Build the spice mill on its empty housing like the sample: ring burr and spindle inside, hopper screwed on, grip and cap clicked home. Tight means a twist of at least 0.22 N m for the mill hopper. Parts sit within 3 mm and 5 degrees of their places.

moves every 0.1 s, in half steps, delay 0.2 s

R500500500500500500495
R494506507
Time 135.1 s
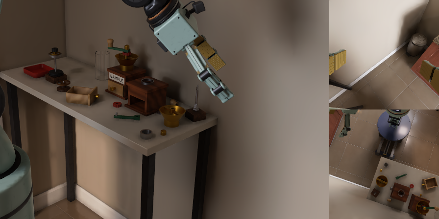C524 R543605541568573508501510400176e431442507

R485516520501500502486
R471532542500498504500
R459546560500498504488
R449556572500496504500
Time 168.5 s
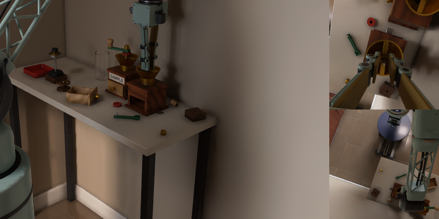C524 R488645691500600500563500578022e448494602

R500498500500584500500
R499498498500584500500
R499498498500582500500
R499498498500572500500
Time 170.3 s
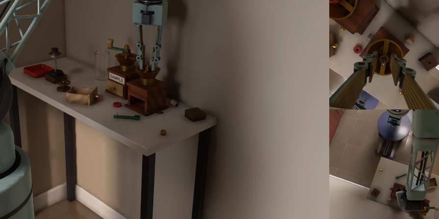C524 R488644691500600500598500478037e447493602

R500490500500468500540
R500498500500446500540
R500502500500428500540
R500500500500418500500
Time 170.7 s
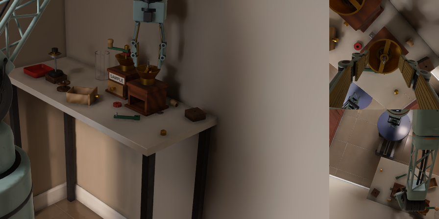C524 R488642691500600500600500500093e447492601

R500500500500416500500
R500500500500416500500
R500500500500416500500
R501500502500416500500
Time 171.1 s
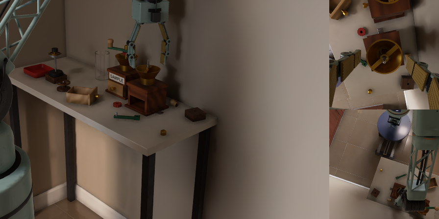C524 R488642691500600500586500551118e447492601

R500500500500416500500
R500500500500416500500
R500500500500418500500
R500500500500418500500
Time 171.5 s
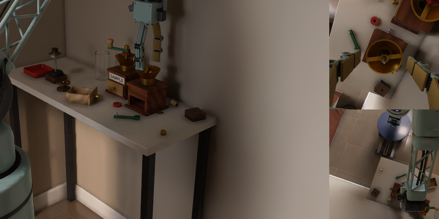C524 R488642691500600500532500595118e447492601

R500500500500416500500
R500500500500416500500
R500504500500416500500
R500510500500416500500
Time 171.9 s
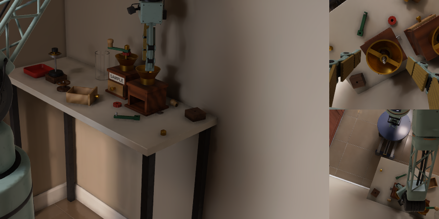C524 R488642691500600500471500596118e447493601

R500512500500416500500
R500512500500416500500
R500512500500416500500
R500512500500416500500
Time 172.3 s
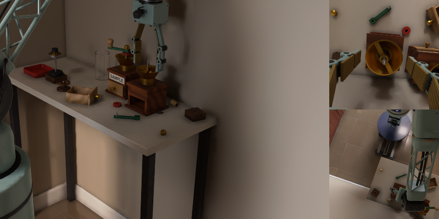C524 R488644691500600500425500566118e447493602

R500512500500418500500
R500512500500418500500
R500512500500416500500
R500510500500418500500
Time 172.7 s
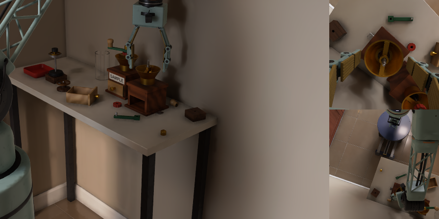C524 R488647691500600499401500511118e448495603

R500506500502430499500
R500502500502444499469
R500500500500468500500
R500500500
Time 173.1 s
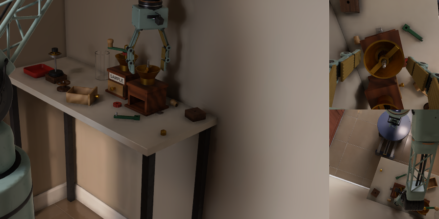C524 R488648691500600500412500452118e448495603

hold
hold
hold
hold
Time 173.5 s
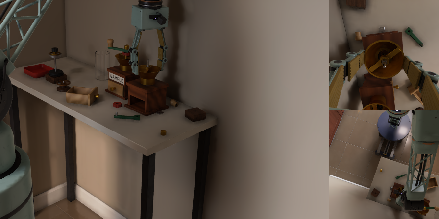C524 R488648691500600500415500448098e448495604

hold
R499500498500522500500
R499502498500544500500
R499502498500564500500
R499502498500576500500
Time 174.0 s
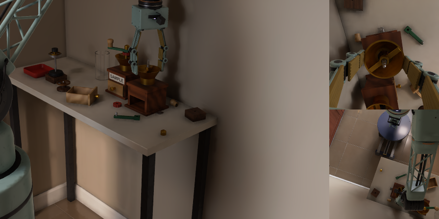C524 R488648691500600500410500457098e448495604

R499502498500582500500
R499502498500584500500
R499502498500584500500
R499502498500584500500
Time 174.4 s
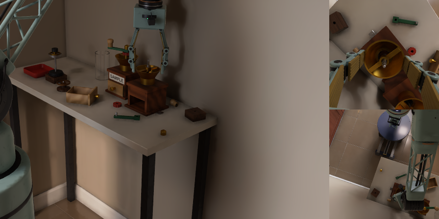C524 R488648691500600500401500511098e448495604

R499500498500584500500
R499500498500584500500
R499500498500584500500
R499500498500584500500
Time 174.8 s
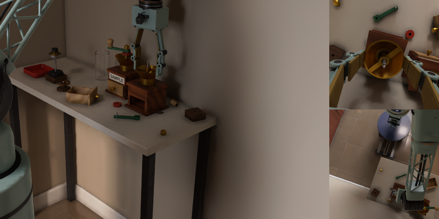C524 R488649691500600500430500572098e448495604

R497500499500584500500
R497500499500582500500
R497500499500582500500
R499500498500584500500
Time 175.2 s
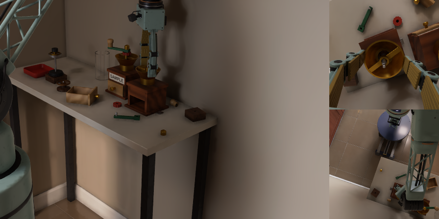C524 R488649691500600500484500599098e448495603

R499500498500584500500
R497500499500584500500
R498500501500584500500
R498500501500584500500
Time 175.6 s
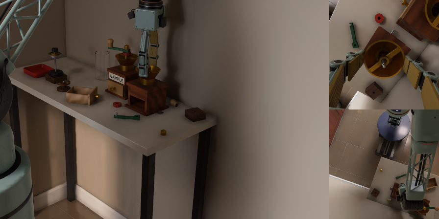C524 R488649691500600500544500590098e448495603

R498500501500584500500
R498500501500582500500
R498498501500572500500
R498498501500562500500
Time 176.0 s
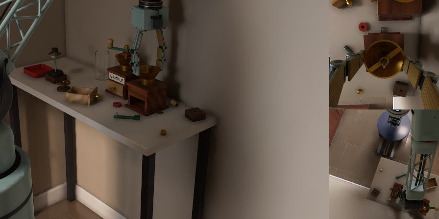C524 R488649691500600500584500555098e448495603

R498498501500558500500
R498498501500560500500
R498498501500560500500
R498498501500556500500
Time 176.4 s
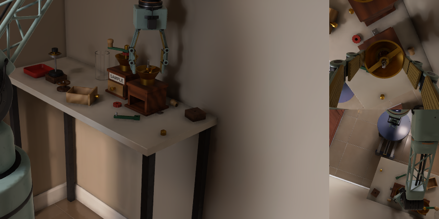C524 R488649691500600500600500508098e448495603

R499498498500540500500
hold
hold
hold
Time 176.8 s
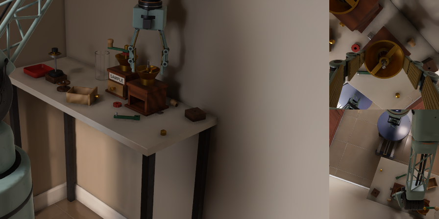C524 R488649691500600500599500486099e448495603

R498498501500512500517
hold
hold
hold
R502502499
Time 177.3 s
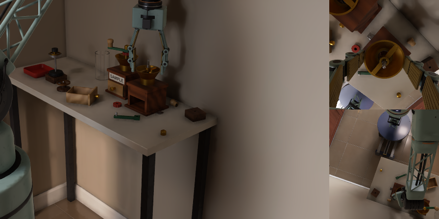C524 R488649691500600500599500484107e448495603

hold
R500492500
R499476498
R488462492506506504487
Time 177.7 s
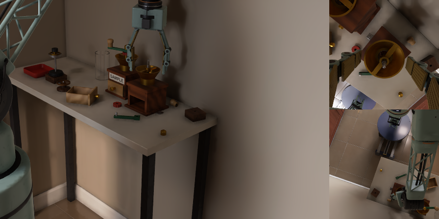C524 R488649691500600500598500481116e448495603

R469458479518516510500
R447462467529528511464
R432470456538540511500
R427484456539544509463
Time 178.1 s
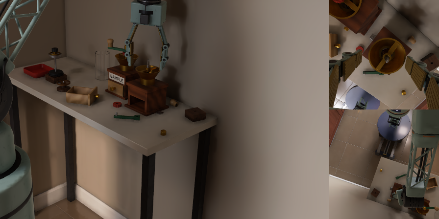C524 R485642689498600506597503476107e446488598

R435498464532544503500
R442510474526540499500
R457516482518532496500
R477514488509520496500
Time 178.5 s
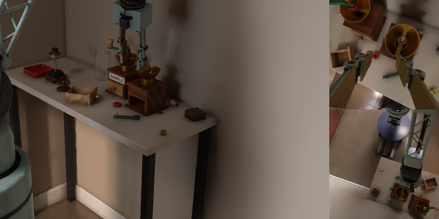C524 R471639681500594533585517451056e438471581

R488512499504510498500
R493514503501506497500
R491514500503508497500
R488512503505508496500
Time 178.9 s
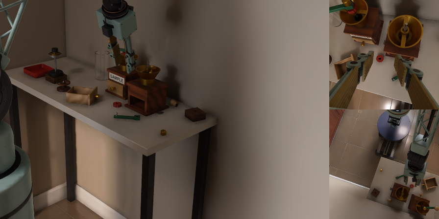C524 R465642679510591541576520438056e431469581

R488512503505508496500
R490512502503508497500
R492514497502510495500
R494514496502510495500
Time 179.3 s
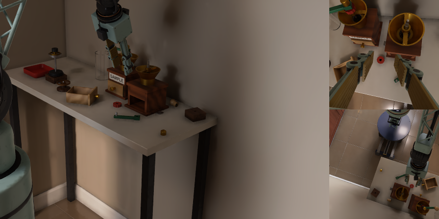C524 R463644679515589543573520435056e429470582

R491512500502510495500
R484532509503516488500
R476560520507526477500
R469578528507534468500
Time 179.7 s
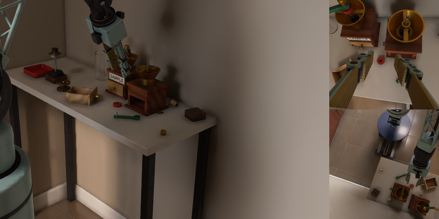C524 R461647679520588544569519430056e426471585

R472576526505534463500
R474570521504532461500
R479570521502528462500
R483570521504524465500
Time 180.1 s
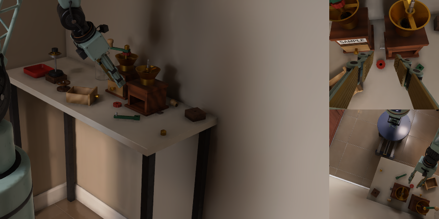C524 R456662685548578539554508416056e407489609

R493558514503516477500
R502542508501506488500
R506520504502502495500
hold
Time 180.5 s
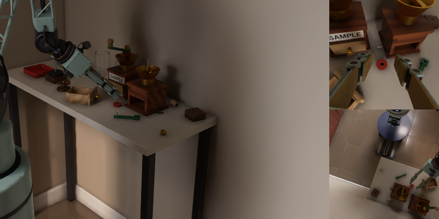C524 R453675688568567531542500409056e396508624

R499502503
hold
hold
hold
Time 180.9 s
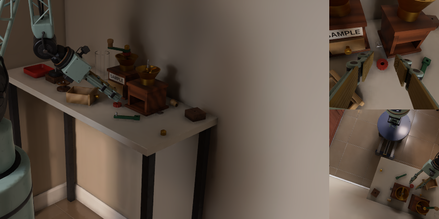C524 R454677688569565531541500409056e396509625

R506516504
R512532508
R515540509
R510532507
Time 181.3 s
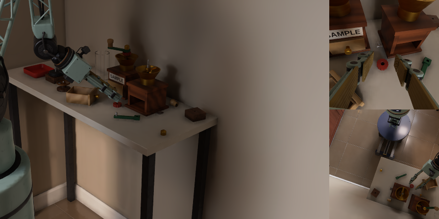C524 R455679689569565531541500409056e397512627

R505518502
hold
hold
R500498500500498500467
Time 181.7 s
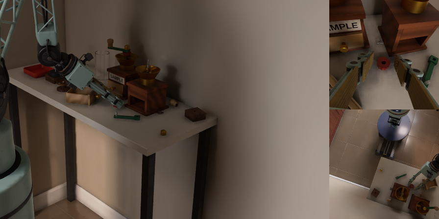C524 R457685690569565531541500409056e398516630

R500500500
hold
hold
hold
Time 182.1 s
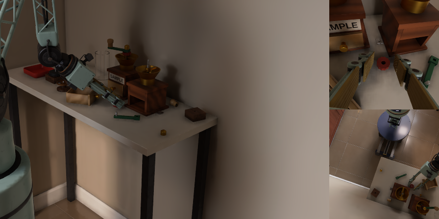C524 R457684690569565532542500409040e398516630

hold
hold
hold
R500482500
R498462501
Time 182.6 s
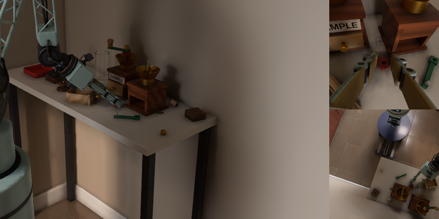C524 R457684690569565532542500409035e398516630

R492434497499496503500
R487414495499490503500
R485400491499488503500
R482396490501486502500
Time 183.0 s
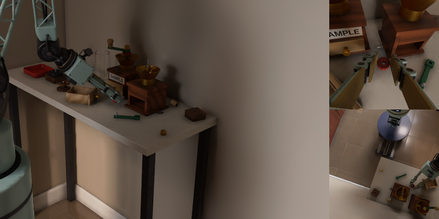C524 R455675690568566534544500410035e398505622

R483394492501486502500
R483392492503486501500
R489394494502486499500
R499398494502486499500
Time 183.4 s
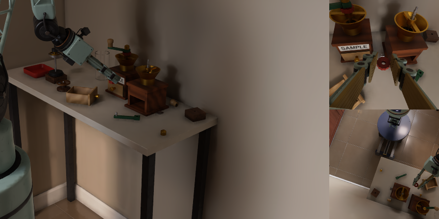C524 R452655688563566540553502415035e398490610

R530408497502488499500
R561424503502492499500
R587456508
R601482509499498498500
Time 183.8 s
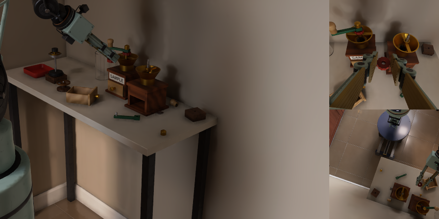C524 R453634687559566547561502421035e400474593

R606496511500500496500
R602498511500502496500
R580502507500502496500
R560504506
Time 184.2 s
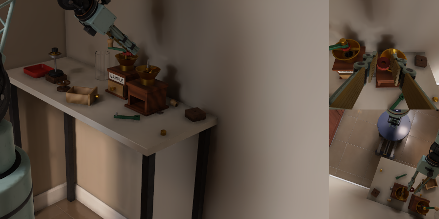C524 R473628688558566548562502422034e413471588

R532510503
R514512502
R503512501499500498500
R500510500
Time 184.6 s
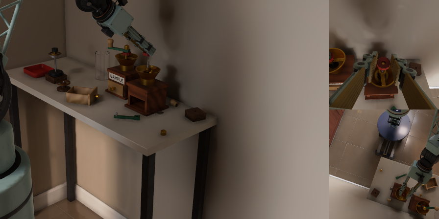C524 R486629689559565547562501422034e421473589

hold
hold
hold
R501516502
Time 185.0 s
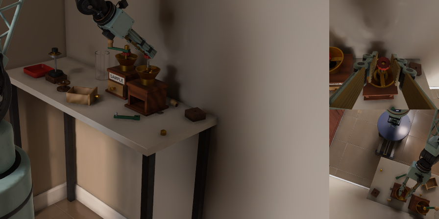C524 R487631689560565547562500422035e421474591

R501530502
R501538502
R498534501
R498530501
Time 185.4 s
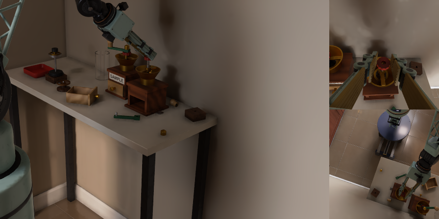C524 R487634690559565547562500422034e422476593

R500528500
R501518497
hold
hold
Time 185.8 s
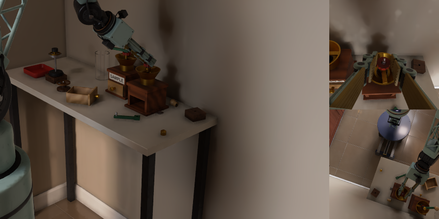C524 R487641690560565547562500422035e423481598

hold
R500502500500500500517
hold
hold
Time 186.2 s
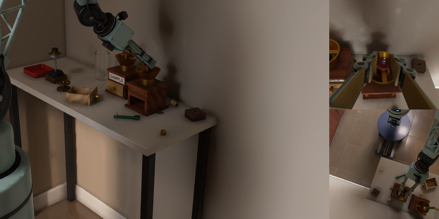C524 R487641690560565547562500422035e423481598

hold
hold
hold
R497496499
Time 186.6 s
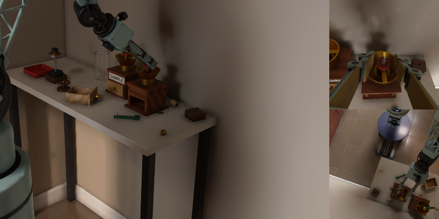C524 R487642690560565547562500422052e423481598

R493482494
R486466489498498501480
R486442484493492503500
R495428485487482506500
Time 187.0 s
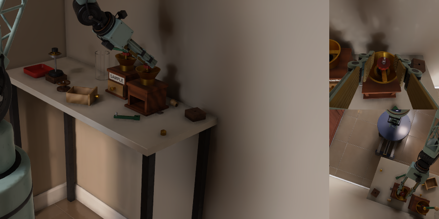C524 R486639689560565547562500422052e423480597

R532446488483474510500
R567478493479468512500
R587502498480466514500
R582504496484462514500
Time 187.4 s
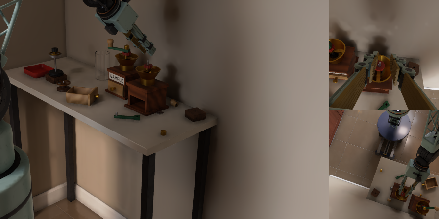C524 R488627686550572548572495431032e424470584

R576502494488462512500
R563508493491468509500
R540510497494478507500
R521506503500484504500
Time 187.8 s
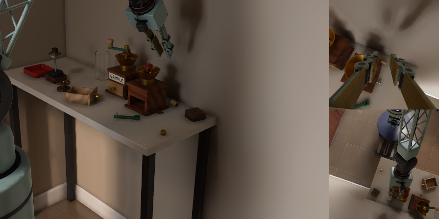C524 R505629684531581550588495453032e441469577

R518506505501486502500
R517506503503486501500
R518508501502486504500
R518510501502486504500
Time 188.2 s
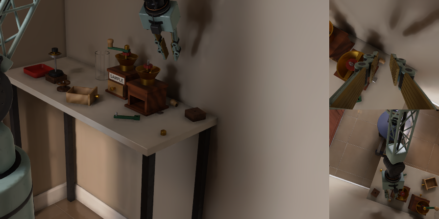C524 R510632684521583551594497466032e450472575

R518512501500486504500
R518512501499486503500
R517512499499484503500
R521530497502474505500
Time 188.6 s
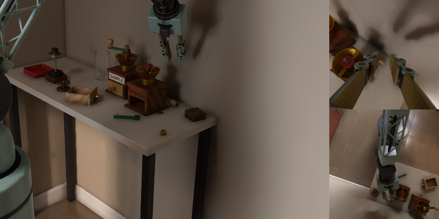C524 R513634684515584553597499474032e455474575

R527552496504462509500
R532570498508454512500
R527574501513450514500
R524578500519450513500
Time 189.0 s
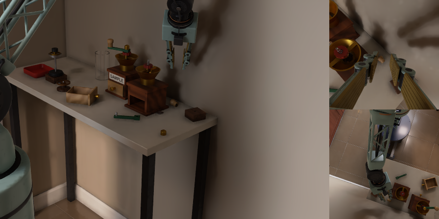C524 R518642684500584555600503495032e466481576

R526582499526452513500
R523576498531454510500
R521572497535458508500
R516572501536462506500
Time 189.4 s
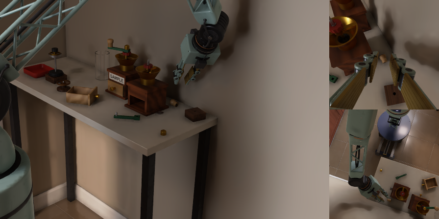C524 R524660684469573561593509536032e494507581

R510574508535468504500
R502566514528478505500
R493550519517490503500
R490528516
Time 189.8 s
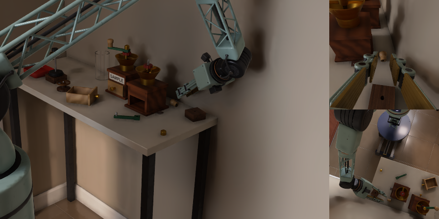C524 R526673684453560565582502557032e507526583

R491512509502500499500
hold
hold
hold
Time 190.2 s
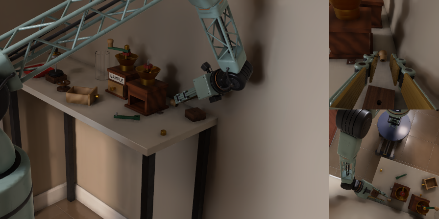C524 R525678687450556566580500560032e511536585

R495508509
R490518516
R484526523
R486526522
